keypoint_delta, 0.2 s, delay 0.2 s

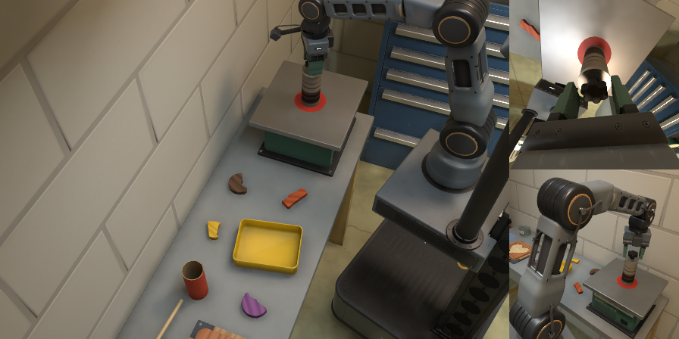R 122 982 1117, 0 100 0, -12 0 99, 52. Camera 1287, -3 79 61, 100 4 0

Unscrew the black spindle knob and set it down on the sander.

R499501500496500540506500461
